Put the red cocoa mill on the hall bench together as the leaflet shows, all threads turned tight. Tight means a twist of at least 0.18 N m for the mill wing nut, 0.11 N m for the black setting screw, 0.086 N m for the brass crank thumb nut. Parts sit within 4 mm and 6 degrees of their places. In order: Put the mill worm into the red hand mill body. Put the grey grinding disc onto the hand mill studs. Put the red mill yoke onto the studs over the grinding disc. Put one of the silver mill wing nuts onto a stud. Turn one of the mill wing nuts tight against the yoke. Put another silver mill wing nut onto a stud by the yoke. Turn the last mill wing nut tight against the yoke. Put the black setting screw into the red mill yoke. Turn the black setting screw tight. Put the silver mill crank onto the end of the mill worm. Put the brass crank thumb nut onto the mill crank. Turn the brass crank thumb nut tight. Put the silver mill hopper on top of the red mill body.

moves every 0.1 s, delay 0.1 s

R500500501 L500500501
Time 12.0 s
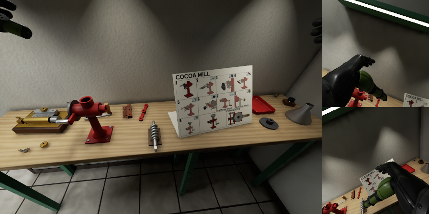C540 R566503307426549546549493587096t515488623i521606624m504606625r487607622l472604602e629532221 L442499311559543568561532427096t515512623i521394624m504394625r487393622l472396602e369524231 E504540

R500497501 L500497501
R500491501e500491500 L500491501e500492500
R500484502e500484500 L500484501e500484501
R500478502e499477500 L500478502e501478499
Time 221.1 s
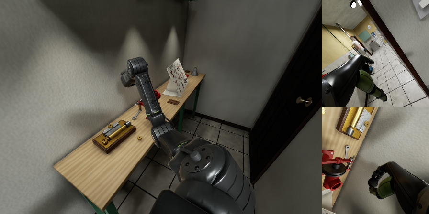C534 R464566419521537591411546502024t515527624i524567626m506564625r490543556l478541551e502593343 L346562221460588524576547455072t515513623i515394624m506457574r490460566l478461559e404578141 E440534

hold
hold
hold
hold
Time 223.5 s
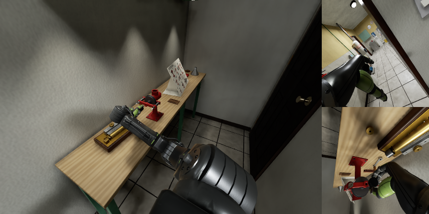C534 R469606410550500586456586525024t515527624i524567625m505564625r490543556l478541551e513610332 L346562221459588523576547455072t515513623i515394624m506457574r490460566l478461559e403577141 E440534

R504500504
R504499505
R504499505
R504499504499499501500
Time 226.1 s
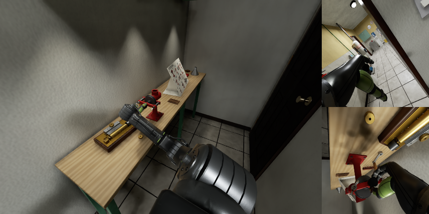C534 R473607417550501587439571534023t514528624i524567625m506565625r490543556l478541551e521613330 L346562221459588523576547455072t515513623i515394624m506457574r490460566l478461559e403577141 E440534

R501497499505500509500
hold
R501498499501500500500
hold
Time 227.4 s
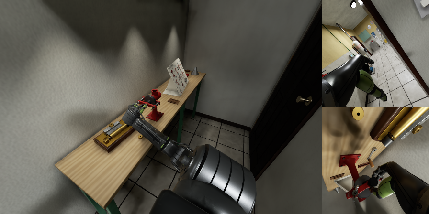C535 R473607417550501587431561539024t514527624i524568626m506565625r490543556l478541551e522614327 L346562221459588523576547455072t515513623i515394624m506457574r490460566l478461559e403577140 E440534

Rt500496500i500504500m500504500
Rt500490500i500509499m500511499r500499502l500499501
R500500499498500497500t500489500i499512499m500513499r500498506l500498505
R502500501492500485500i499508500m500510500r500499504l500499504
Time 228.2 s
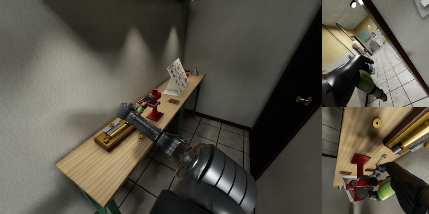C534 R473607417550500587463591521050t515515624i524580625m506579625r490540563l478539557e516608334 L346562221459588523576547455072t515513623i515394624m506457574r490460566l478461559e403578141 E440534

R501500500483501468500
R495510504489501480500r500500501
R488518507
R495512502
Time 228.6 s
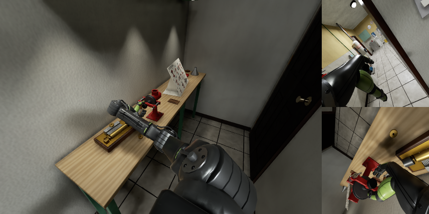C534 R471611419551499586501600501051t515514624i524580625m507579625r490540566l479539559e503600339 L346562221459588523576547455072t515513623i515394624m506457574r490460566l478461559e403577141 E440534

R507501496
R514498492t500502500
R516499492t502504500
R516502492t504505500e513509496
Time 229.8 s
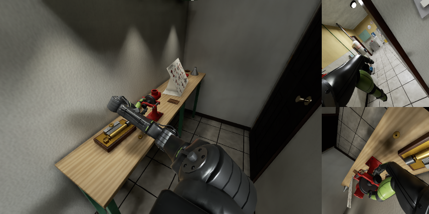C534 R474603417551500586501600499054t515515624i524581625m508587626r490540566l479539560e507599340 L346562221459588523576547455072t515513623i515394624m506457574r490460566l478461559e403578141 E440534

R482495510i498495500m498490499
R493516504i498489500m500496499
R505536497i499489500m501501500
R511528493i500497500
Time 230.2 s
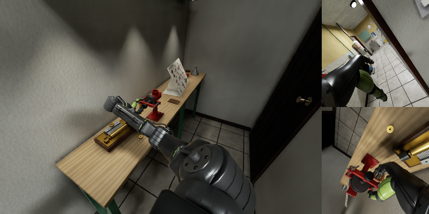C534 R469607420551499586501600500048t515515624i523579625m506577625r490540566l479539560e501597340 L347562221460588523576547455072t515513623i515394624m506457574r490460566l478461559e404577141 E440534

R513507493i500501500
R514498492
R515500491t503502500
R516502492t504504500i500501500
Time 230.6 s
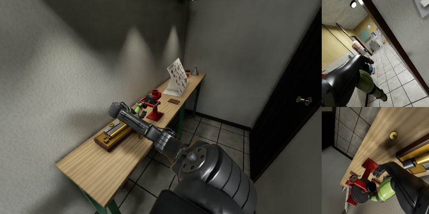C534 R474611417550499586500600501053t512511624i523578625m506579625r490540566l479539560e506601339 L346562221460588523576547455072t515513623i515394624m506457574r490460566l478461559e404577141 E440534

R515501492t504505500
R512480494t503505500
R507461496t500501500
R497470501
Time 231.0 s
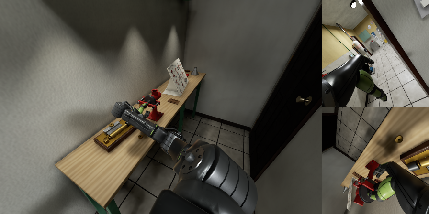C534 R479606414550499586500600501048t516515624i524579625m507579625r490540566l479539560e513603339 L346562221459588523576547455072t515513623i515394624m506457574r490460566l478461559e403577141 E440534

R488492506t499499500
R482500510t499499500m499498500
R479498512
R479494512m497490499
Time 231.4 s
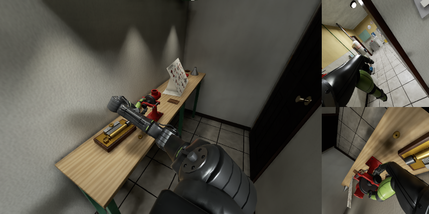C534 R474603417551500586501600499054t515515624i524581625m508587626r490540566l479539560e507599341 L346562221459588523576547455072t515513623i515394624m506457574r490460566l478461559e403578141 E440534

R482495510i499495500m498490499
R493516503i498489500m499497500
R505536496i499490500m500501500
R511528493i500497500
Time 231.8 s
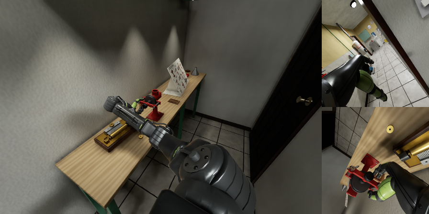C534 R469608420551499586501600501048t515514624i524579625m505577625r490540566l479539560e501597341 L347562221460588523576547455072t515513623i515394624m506457574r490460566l478461559e404577141 E440534

R513507493i500501500m501502500
R514498493
R515499492t503502500i500502500
R516502491t504504500
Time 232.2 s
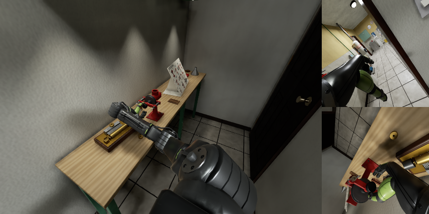C534 R474611417550499586500600501053t512511624i523578625m506579625r490540566l479539560e507601339 L346562221460588523576547455072t515513623i515394624m506457574r490460566l478461559e404577141 E440534

R515501492t504505500
R512480494t503505500e507500502
R507461496t501501500
R497471501t499499500
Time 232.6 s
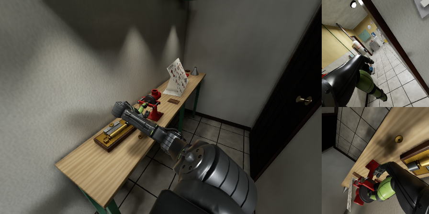C534 R479606414550499586500600501049t516515624i524579625m506579625r490540566l479539560e513603339 L346562221459588523576547455072t515513623i515394624m506457574r490460566l478461559e403577141 E440534

R488492507
R482500510
R479498512m498494500
R480494512m497490499
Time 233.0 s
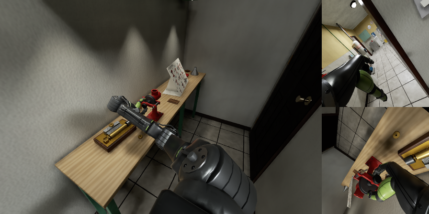C534 R473603417551500586501600499055t515514624i525584625m507585626r490540566l479539560e505598341 L346562221459588523576547455072t515513623i515394624m506457574r490460566l478461559e403577141 E440534

R482491510i499495500m498490499
R490492505i498489500m499496499
Ri499488500m501501500
Ri499490499
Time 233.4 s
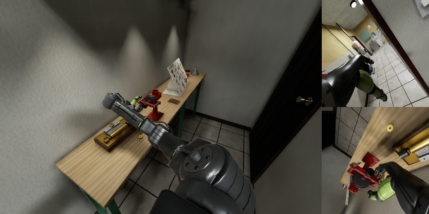C534 R468601420551499586500600500051t515514624i523584625m505576625r490540566l479539560e500595341 L347562221460588523576547455072t515513623i515394624m506457574r490460566l478461559e404577141 E440534

R502499499i500491499
Ri501492499m500501500
hold
hold
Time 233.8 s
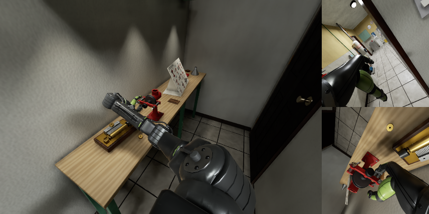C534 R468601420550499586500600501049t515514624i522578625m506579625r490540566l479539560e500595341 L347562221459588523576547455072t515513623i515394624m506457574r490460566l478461559e404577140 E440534

R506522496
R510541494i502496500
R512531492i502501501
R512508493i500504501
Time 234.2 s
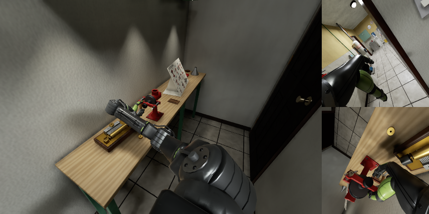C534 R470611419551499586500600501047t515514624i524574625m506579625r490540566l479539560e502599340 L347562221459588524576547455072t515513623i515394624m506457574r490460566l478461559e404577141 E440534

R514499492i499505500
R515500491
R515503491t503504500
R514501492t503505500
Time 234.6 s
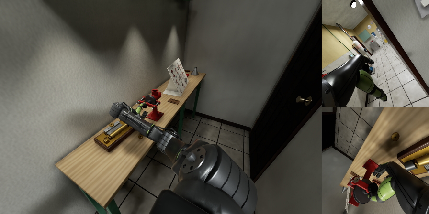C534 R476612415550499586500600501052t514511624i523579625m506579625r490540566l479539560e510603339 L346562221459588524576547455072t515513623i515394624m506457574r490460566l478461559e403577141 E440534

R512480494t502505500
R507460496t501502500
R497470502t499500500
R488492507t499499500
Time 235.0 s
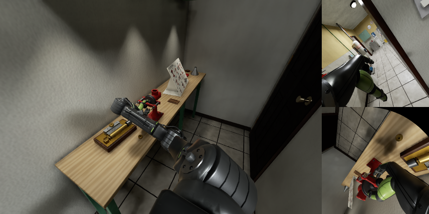C534 R479602414551500586500600500050t516516624i523579625m507582625r490540566l479539560e512600341 L346562221459588523576547455072t515513623i515394624m506457574r490460566l478461559e403577141 E440534

R482500510
R479498512m498494500
R480494512m498490499
R482495510m499490499
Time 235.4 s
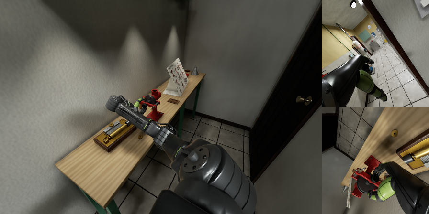C534 R472603418551500586501600499055t515515624i525586625m507583626r490540566l479539560e505598341 L346562221459588523576547455072t515513623i515394624m506457574r490460566l478461559e403577141 E440534

R493516503i498489500m499496499
R505536496i499489500m500501500
R511528494i500497500
R512507494i501501500
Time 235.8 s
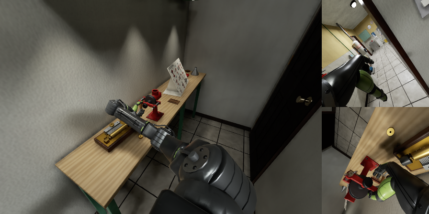C534 R470611419551499586501600501048t515514624i523577625m506578625r490540566l479539560e502598340 L347562221460588524576547455072t515513623i515394624m506457574r490460566l478461559e404577141 E440534

R514498492
R515500491
R515503491t504503500i500501500
R515501492t504505500
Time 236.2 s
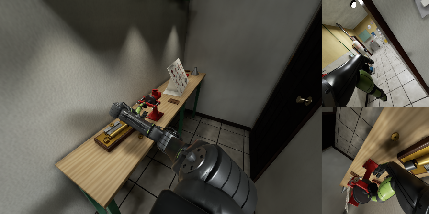C534 R476611416550499586501600501053t513510624i524579625m506579625r490540566l479539560e509601339 L346562221460588524576547455072t515513623i515394624m506457574r490460566l478461559e404577141 E440534

R512480494t503505500e508499501
R507460496t500502500e500491506
R497470501t499500500
R488492506t499499500
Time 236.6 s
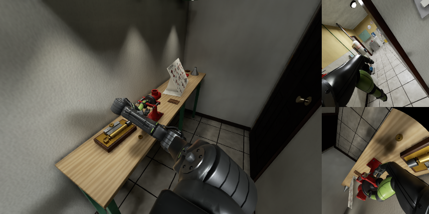C534 R479602414550499586500600501049t516515624i524579625m506580625r490540566l479539560e513601340 L346562221459588523576547455072t515513623i515394624m506457574r490460566l478461559e403578141 E440534

R482500510m499498500
R479498512m498494500
R479494512m498490499
R482495510m499490499
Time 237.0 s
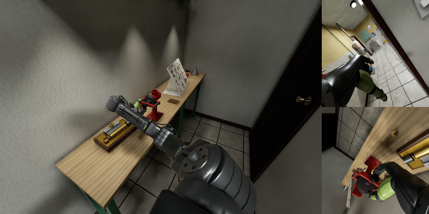C534 R471603418551500586501600499055t515515624i526588625m506581625r490540566l479539560e503597341 L346562221460588523576547455072t515513623i515394624m506457574r490460566l478461559e403578141 E440534

R493516504i498489500m500496499
R505536497i498489500m500501500
R511528493i499497500
R512507493i500501500
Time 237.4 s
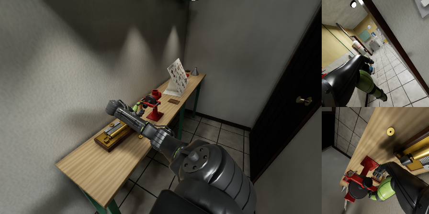C534 R471612419550499586501600501049t514514624i523577625m506578625r490540566l479539560e504600339 L347562221459588524576547455072t515513623i515394624m506457574r490460566l478461559e404577141 E440534

R514498492
R516499491
R516502491t504504500
R514501492
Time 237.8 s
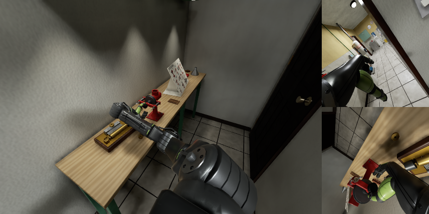C534 R476612416550499586500600501053t514511624i524579625m506579625r490540566l479539560e509602339 L346562221460588524576547455072t515513623i515394624m506457574r490460566l478461559e404578141 E440534

R511480494t502505500
R507461496t500501500
R498470502
R488492506t499499500
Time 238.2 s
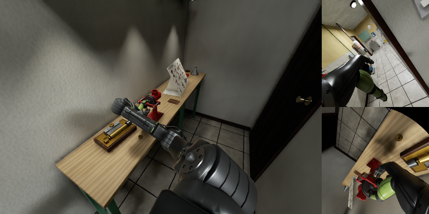C534 R479602414550499586500600501049t516516624i524579625m506580625r490540566l479539560e513601340 L346562221459588523576547455072t515513623i515394624m506457574r490460566l478461559e403578141 E440534

R482500510
R479498512m498494500
R479494512m498490499
R482495510m499490499
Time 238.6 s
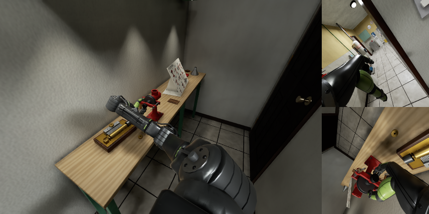C534 R472603418551500586501600499055t515515624i525586625m506583626r490540566l479539560e505598341 L346562221459588523576547455072t515513623i515394624m506457574r490460566l478461559e403578141 E440534

R493515503i498490500m500497499
R505536496i499490500m500501500
R511528494i500497500
R513507494i500501500
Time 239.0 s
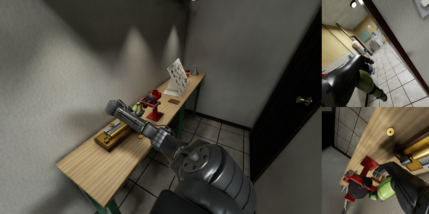C534 R471612419550499586501600501049t514514624i523577625m506578625r490540566l479539560e504600339 L347562221459588524576547455072t515513623i515394624m506457574r490460566l478461559e404577141 E440534

R514498492m500501500
R515500491
R515503491t504503500
R515501492t504505500
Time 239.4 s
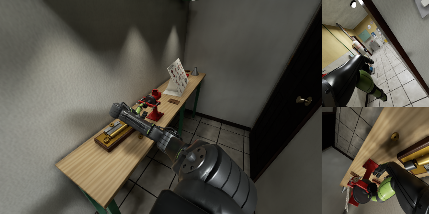C534 R476612416550499586501600501053t513511624i523579625m506579625r490540566l479539560e509601339 L346562221460588524576547455072t515513623i515394624m506457574r490460566l478461559e404578141 E440534

R512480494t502505500e508500502
R507460496t500502500
R497470501t499500500
R489492506t499499500
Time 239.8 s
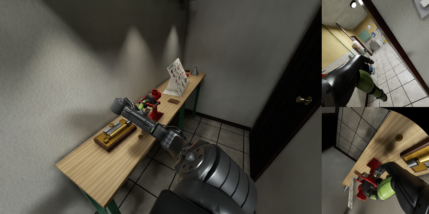C534 R479602414551500586500600500050t516516624i523579625m507582625r490540566l479539560e512600341 L346562221459588523576547455072t515513623i515394624m506457574r490460566l478461559e403577141 E440534

R490501506
R494499503m498494500
Rm498492500
Rm498490499
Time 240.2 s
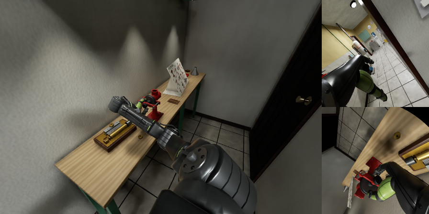C534 R476603415551500586501600499053t515515624i523579625m508586626r490540566l479539560e509599341 L346562221460588523576547455072t515513623i515394624m506457574r490460566l478461559e403577141 E440534

Rm498488499
Rm498487498
R497497502m498485498
R490496506m498484498
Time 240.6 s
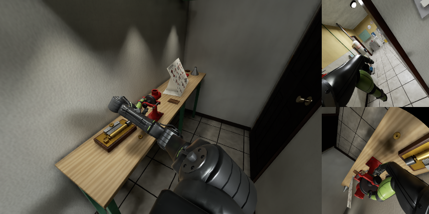C534 R476603415551500586501600499053t515515624i523579625m507586626r490540566l479539560e509599341 L346562221459588523576547455072t515513623i515394624m506457574r490460566l478461559e403577141 E440534

R483495509m498484497
R481492510m499483497
R485497508i499493500m500487497
R495521502i498488500m501500500
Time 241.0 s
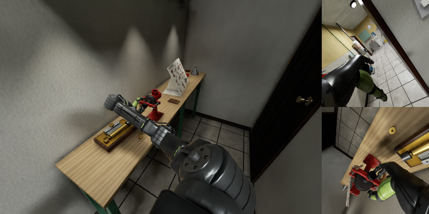C534 R470602419551500586501600500050t515515624i525588625m505570623r490540566l479539560e503596341 L346562221459588523576547455072t515513623i515394624m506457574r490460566l478461559e403577140 E440534

R506537496i499490500m501508502
R512525493i500498500m501510502
R513505493i500501500
R515498492
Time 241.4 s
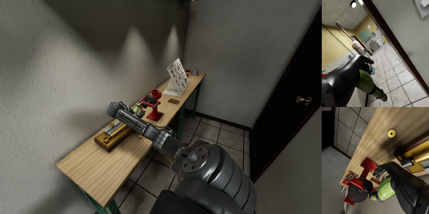C534 R471612418550499586500600501049t512513624i523577625m506577625r490540566l479539560e504600339 L346562221459588523576547455072t515513623i515394624m506457574r490460566l478461559e404577141 E440534

R516500491i500502500
R516503491t505504500m500501500
R514498492t504505500
R511475494t502504500
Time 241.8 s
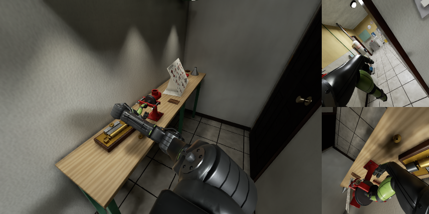C534 R477612415550499586500600501051t515513624i523579625m506579625r490540566l479539560e511602339 L346562221459588524576547455072t515513623i515394624m506457574r490460566l478461559e403577141 E440534

R506461497t500501500
R495475503t499499500
R486495507
R481500510t499499500m499497500
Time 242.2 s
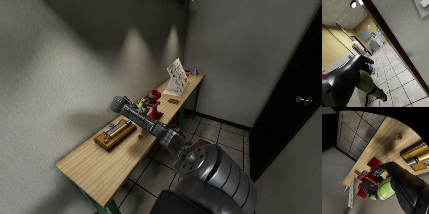C534 R478602415551500586501600500051t516515624i523579625m508583625r490540566l479539560e512599341 L346562221459588523576547455072t515513623i515394624m506457574r490460566l478461559e403577141 E440534

R478498512m497494500
R478494512m497490499
R484495507i498495500m498490499
R503506496i498489500m500497499
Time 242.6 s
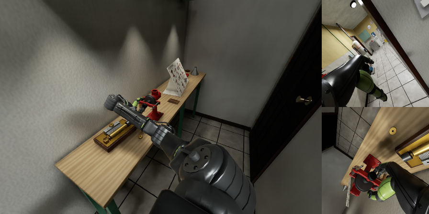C534 R470602419551500586501600500054t515514624i525588625m506579625r490540566l479539560e503596341 L346562221459588523576547455072t515513623i515394624m506457574r490460566l478461559e403577141 E440534

R518516489i499489500m500501500
R516512491i499492499
R507503497i500498500
Ri500502500
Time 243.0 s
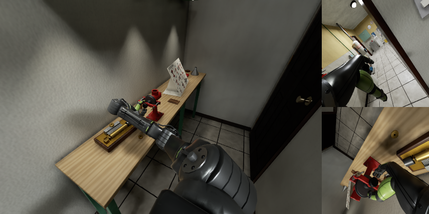C534 R474607417550499586500600501048t515514624i523576625m506578625r490540566l479539560e507599341 L346562221459588524576547455072t515513623i515394624m506457574r490460566l478461559e403577141 E440534

hold
Ri500503500
Rt500502500i500498500m500498500
Rt500505500i500495500m500495500
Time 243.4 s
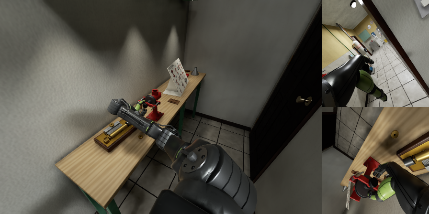C534 R474607417551499586500600501049t515514624i523579625m506579625r490540566l479539560e508599340 L346562221460588523576547455072t515513623i515394624m506457574r490460566l478461559e404577141 E440534

hold
Rt500505500i500496500m501495500
Rt500504500i500496500m501496500
Rt500504500i500496500m500496500
